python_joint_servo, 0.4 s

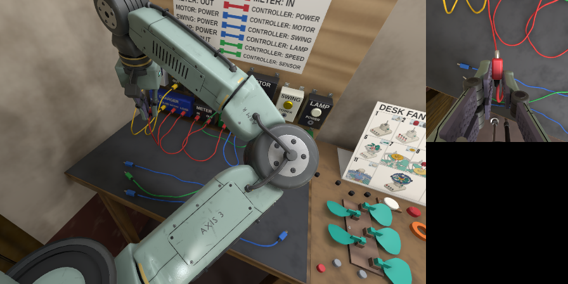R joints 40 113 -56 108 115 -105 55, 611 151 216, 18 8 -98, 39 -92 0, 12. Torso joints 580. Base. Camera 252 -152 523, 70 22 -68, 36 -93 8
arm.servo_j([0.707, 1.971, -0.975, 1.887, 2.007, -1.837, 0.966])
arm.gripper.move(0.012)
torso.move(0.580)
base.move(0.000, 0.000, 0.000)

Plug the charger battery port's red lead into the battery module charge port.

arm.servo_j([0.642, 1.974, -1.153, 1.596, 1.845, -1.819, 0.894])
arm.gripper.move(0.000)
